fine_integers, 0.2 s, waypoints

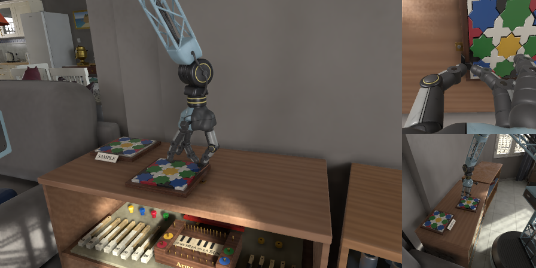R 557 -438 68, 1 -1 -100, 44 90 0, 6, tips 0 -16 176, 30 98 175, 0 13 178, -30 102 174. Base. Camera -278 -477 422, 95 4 -31, 3 -100 -4
55705,-43837,6807,7006,30531,-101,588,0,-1576,17606,3034,9809,17536,0,1342,17834,-3034,10158,17421,0,0,0

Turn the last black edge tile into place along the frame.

55889,-41975,6421,5643,30867,11,0,0,-732,17242,3034,9825,17525,0,26,17250,-3034,10753,16992,5,0,-1
